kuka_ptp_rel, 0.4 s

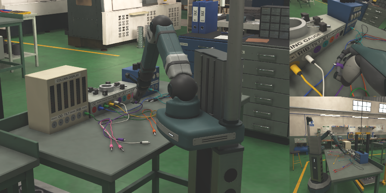R joints 95 45 100 -1 49, 45 -632 38, 44 -19 -88, -66 -73 -17, 0, tips 12 37 104, 21 56 108, 6 46 62. Torso joints 665. Base. Camera 834 1563 767, -35 -89 -28, -93 37 0

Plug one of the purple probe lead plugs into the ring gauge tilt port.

PTP_REL {A1 0.47, A2 1.98, A3 5.70, A4 -14.28, A5 -8.44}
SET_thumb({thumb_x 0.4, thumb_y 2.2, thumb_z -1.7})
SET_index({index_x 0.9, index_y -3.2, index_z -3.8})
